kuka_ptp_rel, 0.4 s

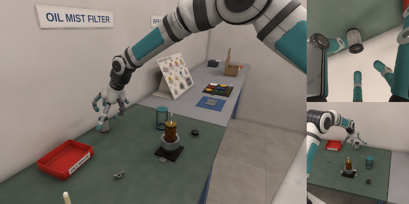R joints -12 45 77 1 29 -14, 806 164 130, 47 11 -88, 78 41 47, 68, tips 0 -42 147, 109 -35 132, 24 34 147, -25 34 147, -110 -35 132. Torso joints 647. Base. Camera 152 486 483, 67 -62 -40, -67 -74 1

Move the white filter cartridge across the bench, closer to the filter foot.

PTP_REL {A1 0.37, A2 1.40, A3 -1.73, A4 -0.56, A5 -0.34, A6 6.38}
GRIP(68.0)
